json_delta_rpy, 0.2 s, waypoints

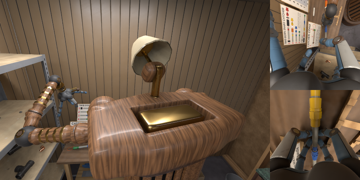R 639 253 21, 17 -1 -98, -63 77 -12, 29, tips 0 -24 178, 25 0 178, 0 25 178, -25 0 178. L 663 451 533, 23 -34 -91, -83 -56 0, 44, tips 0 34 179, 146 0 157, 0 -29 179, -146 0 158. Base. Camera -453 298 1127, 86 -33 -39, -33 -94 5

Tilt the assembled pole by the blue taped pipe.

{"right": {"position": {"x": 0.0, "y": 0.0, "z": 0.1}, "grip": 0.07, "thumb": {"thumb_x": 1.0, "thumb_y": 8.0, "thumb_z": -5.0}, "index": {"index_x": -11.2, "index_y": -8.0, "index_z": -5.2}, "middle": {"middle_x": -7.0, "middle_y": -11.1, "middle_z": -5.1}, "ring": {"ring_x": 11.9, "ring_y": 7.8, "ring_z": -5.9}}, "left": {"position": {"x": -0.1, "y": 0.0, "z": 0.1}, "grip": 0.19, "thumb": {"thumb_x": 0.0, "thumb_y": -3.0, "thumb_z": -2.0}, "index": {"index_x": -5.0, "index_y": 0.0, "index_z": 4.0}, "middle": {"middle_x": 0.0, "middle_y": 8.0, "middle_z": -3.0}, "ring": {"ring_x": 3.0, "ring_y": 0.0, "ring_z": 2.0}}, "base": {"forward": -0.1, "left": -0.1, "turn_left": 0.0}}
